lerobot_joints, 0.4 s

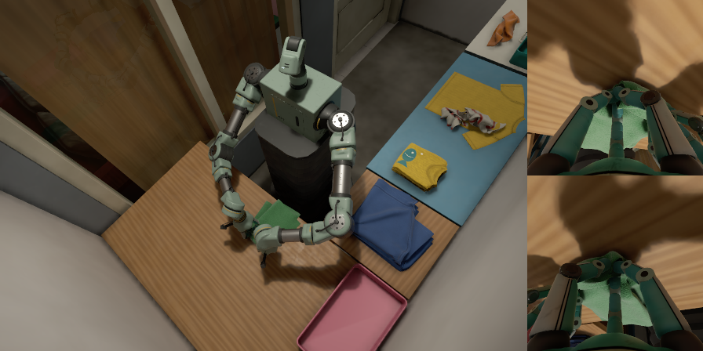R joints 62 -1 -69 68 95 -111 -111, 523 87 804, 0 13 -99, -87 -49 -6, 8, tips 0 -15 145, 3 2 146, -14 8 145. L joints 78 40 -96 89 -120 84 -3, 528 208 804, 0 -12 -99, 87 -48 6, 6, tips 0 4 144, -5 -3 145, -21 -7 142. Torso joints 358. Base. Camera 658 603 2204, -24 -41 -88, -67 73 -16
{"right_j1.pos": 62.3, "right_j2.pos": -1.5, "right_j3.pos": -69.3, "right_j4.pos": 68.4, "right_j5.pos": 95.1, "right_j6.pos": -110.6, "right_j7.pos": -110.9, "right_grip.pos": 5, "right_thumb_x.pos": 0.0, "right_thumb_y.pos": -15.3, "right_thumb_z.pos": 145.4, "right_index_x.pos": 3.3, "right_index_y.pos": 2.2, "right_index_z.pos": 146.4, "right_middle_x.pos": -14.2, "right_middle_y.pos": 7.9, "right_middle_z.pos": 145.0, "left_j1.pos": 77.6, "left_j2.pos": 39.6, "left_j3.pos": -96.0, "left_j4.pos": 89.3, "left_j5.pos": -119.7, "left_j6.pos": 83.7, "left_j7.pos": -2.9, "left_grip.pos": 4, "left_thumb_x.pos": 0.0, "left_thumb_y.pos": 4.3, "left_thumb_z.pos": 143.7, "left_index_x.pos": -5.5, "left_index_y.pos": -3.3, "left_index_z.pos": 144.5, "left_middle_x.pos": -21.2, "left_middle_y.pos": -7.5, "left_middle_z.pos": 141.8, "t1.pos": 357.6, "forward.pos": 0.0, "left.pos": 0.0, "turn_left.pos": 0.0}

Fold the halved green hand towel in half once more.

{"right_j1.pos": 61.3, "right_j2.pos": 0.9, "right_j3.pos": -70.5, "right_j4.pos": 73.9, "right_j5.pos": 96.4, "right_j6.pos": -111.9, "right_j7.pos": -107.2, "right_grip.pos": 17, "right_thumb_x.pos": 0.0, "right_thumb_y.pos": 9.8, "right_thumb_z.pos": 130.3, "right_index_x.pos": -28.0, "right_index_y.pos": -16.1, "right_index_z.pos": 115.5, "right_middle_x.pos": 15.0, "right_middle_y.pos": -8.9, "right_middle_z.pos": 122.3, "left_j1.pos": 76.9, "left_j2.pos": 40.1, "left_j3.pos": -96.3, "left_j4.pos": 93.2, "left_j5.pos": -121.3, "left_j6.pos": 83.7, "left_j7.pos": 0.6, "left_grip.pos": 15, "left_thumb_x.pos": 0.0, "left_thumb_y.pos": -16.7, "left_thumb_z.pos": 129.4, "left_index_x.pos": -30.0, "left_index_y.pos": 17.6, "left_index_z.pos": 116.2, "left_middle_x.pos": 4.1, "left_middle_y.pos": 1.9, "left_middle_z.pos": 129.0, "t1.pos": 357.3, "forward.pos": -0.1, "left.pos": -0.1, "turn_left.pos": 0.0}
